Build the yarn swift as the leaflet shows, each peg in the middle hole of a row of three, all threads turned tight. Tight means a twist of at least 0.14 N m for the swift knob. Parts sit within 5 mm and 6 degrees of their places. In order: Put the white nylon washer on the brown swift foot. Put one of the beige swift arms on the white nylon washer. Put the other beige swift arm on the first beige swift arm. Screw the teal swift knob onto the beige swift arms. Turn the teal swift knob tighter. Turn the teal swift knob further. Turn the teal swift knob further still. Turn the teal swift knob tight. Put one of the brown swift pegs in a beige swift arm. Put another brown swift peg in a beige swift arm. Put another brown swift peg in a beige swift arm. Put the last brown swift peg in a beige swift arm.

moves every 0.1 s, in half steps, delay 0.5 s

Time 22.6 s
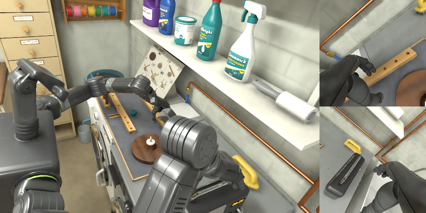C534 R539604329500600500590500544096t515488623i521606624m504606625r487607622l472604602e487609270 L518664469501600496410499457048t515485624i523421626m506422625r490460566l478461560e428640495

hold
hold
hold
L497510500
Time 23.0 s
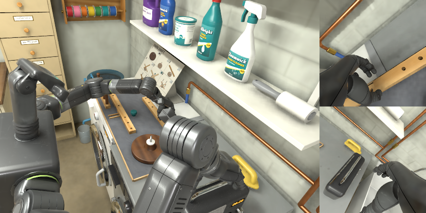C534 R539605329500600500590500544096t515488623i521606624m504606625r487607622l472604602e487610270 L522672480499600499410499456044t515482624i523423625m506423625r490460566l479461560e428643495

L497522500
L497528500
L498524501
L498520501
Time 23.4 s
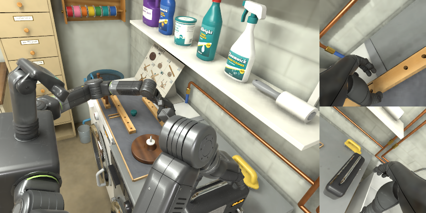C534 R539604329500600500590500544096t515488623i521606624m504606625r487607622l472604602e487610270 L522673480500600499410499456047t515484624i523422625m506422625r490460566l479461560e427644495

L497516500
L497510500
hold
hold
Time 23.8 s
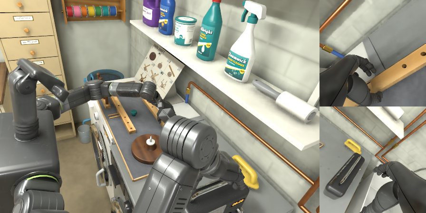C534 R539605329500600500590500544096t515488623i521606624m504606625r487607622l472604602e487610270 L523678480500600499410499456047t515484624i523422625m506422625r490460566l479461560e427646495

hold
Lt500494500i500505500m500504500
hold
Li500505500m500504500
